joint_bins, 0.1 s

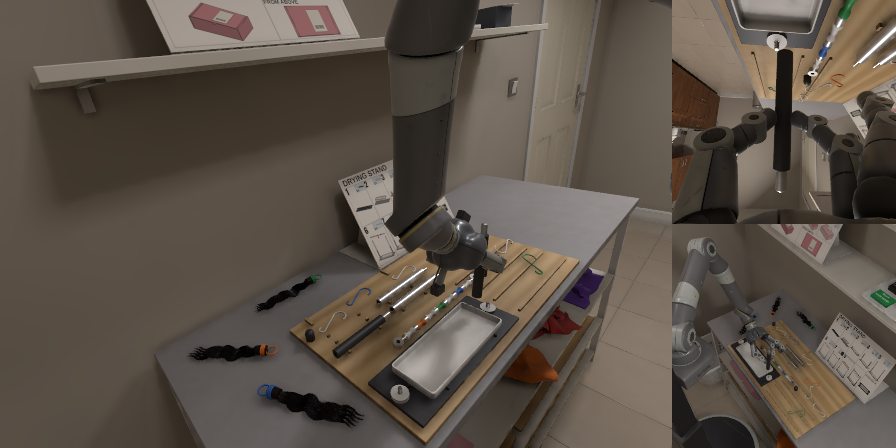R joints -27 61 -22 118 -51 44 57, 413 -154 167, -23 -73 -64, 95 -30 0, 15, tips 0 -21 176, 30 95 176, 0 17 177, -30 95 176. Torso joints 990. Base. Camera 314 541 588, 49 -76 -42, -86 -49 -12

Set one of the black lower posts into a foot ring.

128 133 129 125 128 131 128 1 128 128 128 128 128 128 128 128 128 128 128 128 128 128 128 128
